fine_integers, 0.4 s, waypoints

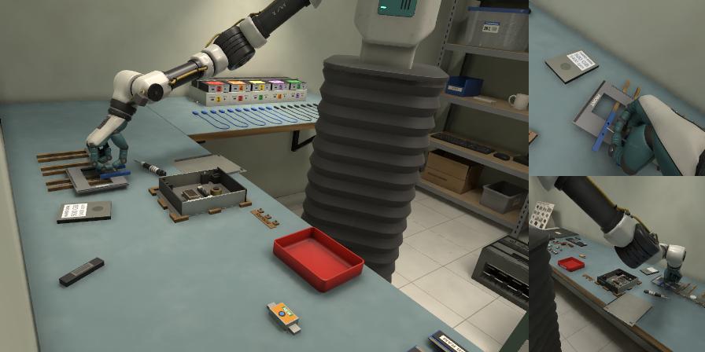R 386 -609 821, -1 23 -97, 81 -57 -14, 0, tips 18 38 106, 19 52 107, 6 43 67, -10 42 60, -22 40 54. Base. Camera 1129 -11 1226, -89 -24 -40, -30 95 9
38569,-60872,82115,-26079,-13302,-1406,0,1755,3809,10620,1943,5156,10699,641,4347,6721,-999,4161,5950,-2177,4005,5378,0,0,0

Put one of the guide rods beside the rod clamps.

38559,-60651,81603,-26077,-13303,-1406,0,1760,3952,10575,2020,4894,10604,639,4353,6751,-1006,4160,5960,-2149,4005,5389,8,8,8
